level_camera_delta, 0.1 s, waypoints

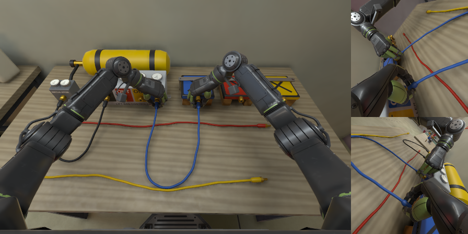R 97 515 456, 1 100 3, -100 1 -2, 11, tips 18 32 124, 25 59 126, 5 57 125, -10 43 56, -22 41 51. L -82 516 459, 0 99 16, -100 0 1, 11, tips 17 -35 123, 24 -61 125, 7 -61 125, -10 -43 56, -22 -41 51. Base. Head 0 53. Camera 1418, 0 80 60, 100 0 0

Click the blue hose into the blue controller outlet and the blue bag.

R500500501502501500489t500499500i500501500m500501500r500500501l501498502 L500500502501499500489t500501500i500499500m500499500r500500500l500500500 B500501500 E499499
